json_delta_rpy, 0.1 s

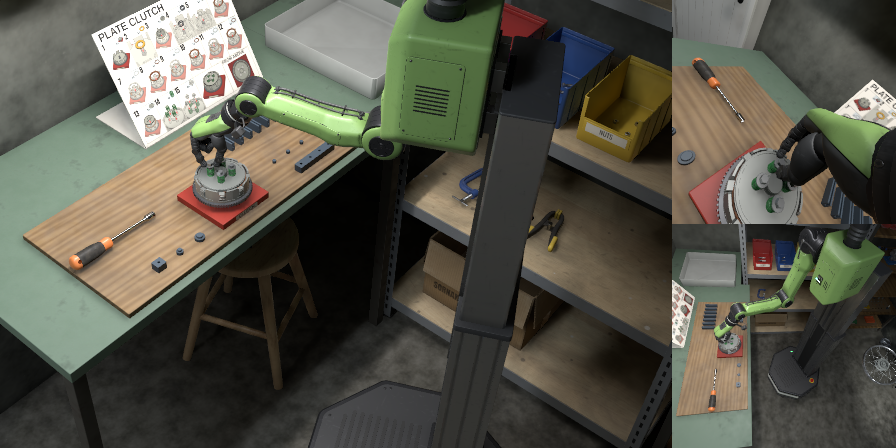R 542 -182 977, 0 0 -100, 100 -9 0, 3, tips 10 34 124, 20 59 126, 6 45 76, -10 41 67. Base. Camera -66 1321 2317, 15 -71 -69, -97 -24 4

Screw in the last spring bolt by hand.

{"arm": {"grip": 0.00}}
